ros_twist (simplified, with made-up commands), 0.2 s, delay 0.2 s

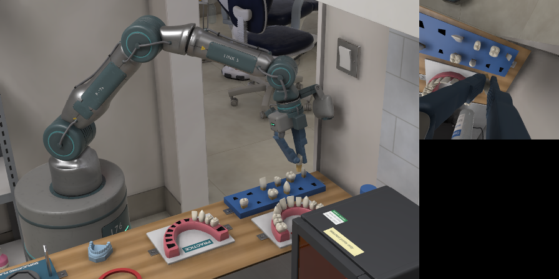R 711 120 105, 22 -2 -98, 56 82 11, 9. Camera 1175 -1347 958, -40 80 -46, 90 43 -4

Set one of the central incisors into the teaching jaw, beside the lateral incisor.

twist: {linear: {x: -0.163, y: -0.202, z: 0.003}, angular: {x: -0.29, y: -0.44, z: 0.91}}
gripper: {position: 0.000}
